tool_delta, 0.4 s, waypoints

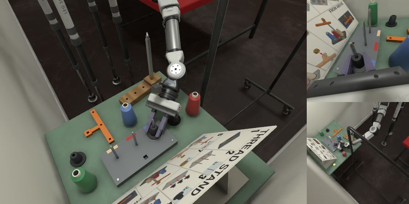R -38 554 306, -41 49 -77, -88 0 47, 30. Base. Camera 1379, -5 79 62, 100 7 0

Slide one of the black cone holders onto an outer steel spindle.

R499500500500500500514 B500500500
